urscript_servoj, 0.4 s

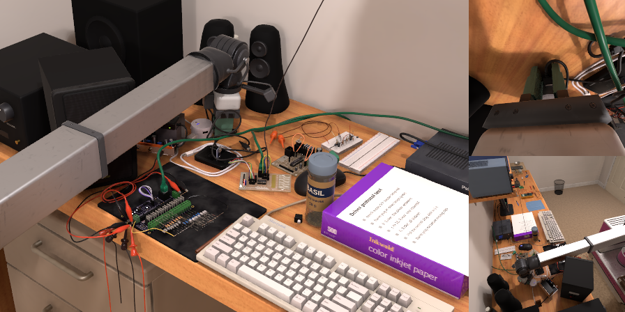R joints 85 91 335 322 3 -94 -134, 58 -1183 764, 6 6 -100, -76 65 -1, 20. Camera -924 -2 1661, 53 -66 -53, -78 -63 1
servoj([1.4795, 1.5959, 0.335, 0.322, 0.0593, -1.6449, -2.3362])
rq_move(202)

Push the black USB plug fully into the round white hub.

servoj([1.4863, 1.6055, 0.337, 0.325, 0.0941, -1.6686, -2.3510])
